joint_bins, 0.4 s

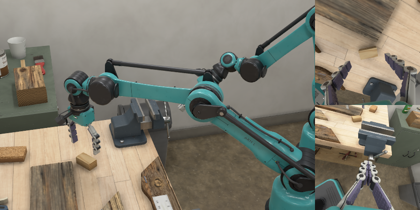R joints 5 13 138 40 62 120, 561 -78 109, 51 52 -68, 71 -71 -1, 0. L joints 11 60 93 2 91 71, 751 308 88, -1 -3 -100, 99 -15 -1, 101. Torso joints 137. Camera -106 1268 1015, 43 -74 -51, -86 -51 0

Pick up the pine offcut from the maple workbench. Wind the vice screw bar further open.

128 129 128 128 128 128 0 127 129 127 127 128 128 223 128
